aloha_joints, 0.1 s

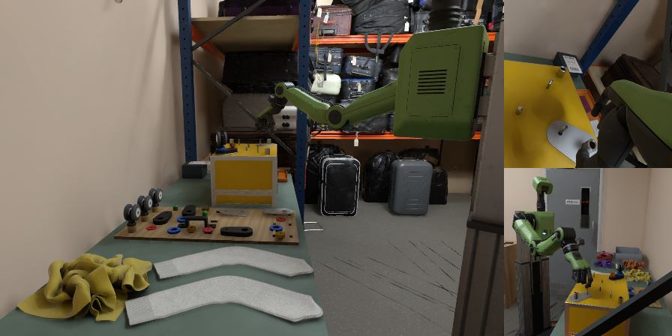R joints 63 7 54 -79 5, 758 -236 251, 1 0 -100, 98 -18 1, 35, tips 15 13 111, 15 82 112, 6 44 74, -10 40 66. Torso joints 745. Base. Camera -100 908 391, 62 -76 -20, -77 -63 0
[1.103, 0.118, 0.936, -1.384, 0.095, 0.37, 0.015, 0.013, 0.111, 0.015, 0.082, 0.112, 0.006, 0.044, 0.074, -0.010, 0.040, 0.066, 0.745, 0.000, 0.000, 0.000]

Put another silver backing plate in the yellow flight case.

[1.103, 0.118, 0.937, -1.385, 0.095, 0.37, 0.015, 0.013, 0.111, 0.015, 0.082, 0.112, 0.006, 0.044, 0.074, -0.010, 0.040, 0.066, 0.745, 0.000, 0.000, -0.002]
